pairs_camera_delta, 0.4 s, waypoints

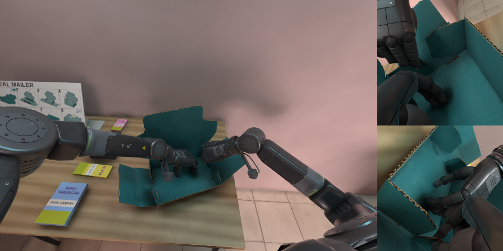R 83 143 670, -11 35 93, -98 15 -17, 0, tips 14 41 123, 17 52 125, 6 45 62, -11 42 56, -22 42 51. L -14 198 663, 0 73 68, -92 27 -29, 41, tips 14 -19 124, 24 -75 126, 6 -75 125, -10 -40 66, -22 -39 60. Base. Camera 613, 0 -73 -68

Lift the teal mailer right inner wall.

R: position x=+1 y=+5 z=+2 rotation rx=-0.5 ry=+0.2 rz=-0.3 grip=+1 thumb thumb_x=+7 thumb_y=+28 thumb_z=-14 index index_x=+6 index_y=-28 index_z=-17 middle middle_x=+0 middle_y=+0 middle_z=+0 ring ring_x=+0 ring_y=+1 ring_z=+0 little little_x=+0 little_y=+0 little_z=+0 | L: position x=-3 y=+8 z=+2 rotation rx=-0.3 ry=+0.2 rz=+0.1 grip=-15 thumb thumb_x=+0 thumb_y=-5 thumb_z=+0 index index_x=+0 index_y=-3 index_z=+0 middle middle_x=+1 middle_y=+0 middle_z=+0 ring ring_x=+0 ring_y=+0 ring_z=+0 little little_x=+0 little_y=+0 little_z=+0 | base forward=+0 left=+0 turn_left=+0.0
